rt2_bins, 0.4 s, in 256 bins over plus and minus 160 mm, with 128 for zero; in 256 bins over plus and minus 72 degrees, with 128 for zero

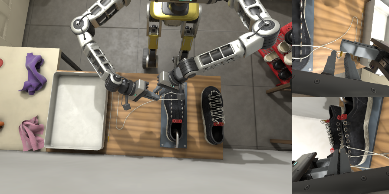R 533 -97 1025, 17 87 -47, 30 -50 -81, 3. L 505 -89 1018, 29 -50 -82, -14 -87 48, 20. Base. Camera 687 -129 1866, -18 -2 -98, -5 100 -1

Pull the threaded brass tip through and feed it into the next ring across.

0 128 128 128 128 128 128 255 128 128 129 128 128 128 255 128 128 128
